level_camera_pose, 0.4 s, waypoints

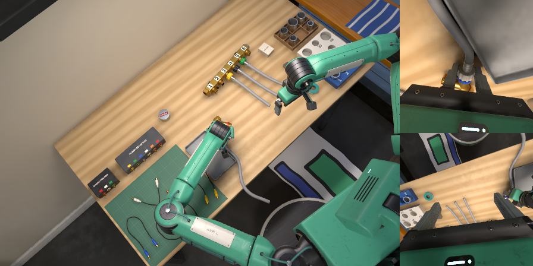R 202 1172 552, 0 100 0, -82 0 -57, 110. L -62 1463 551, -1 95 30, -100 0 -3, 33. Camera 2332, -10 93 36, 99 11 0
R550793388500600500418500443110 L484866388499595530400500497033

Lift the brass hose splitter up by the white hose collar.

R547786393489599494422488439074 L484856388498595531400499497022
